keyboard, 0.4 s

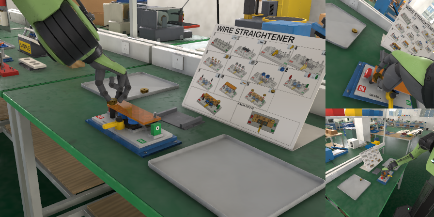R -147 337 984, -3 100 -1, 88 3 48, 17, tips 10 37 120, 24 69 126, 1 69 126, -10 42 56. Base. Camera 423, 0 35 94, 100 -1 0

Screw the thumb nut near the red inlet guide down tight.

> d1 f1 q2 z28 thumb 6 -14 2 index 0 1 -1 middle 4 0 -1 ring 0 0 7
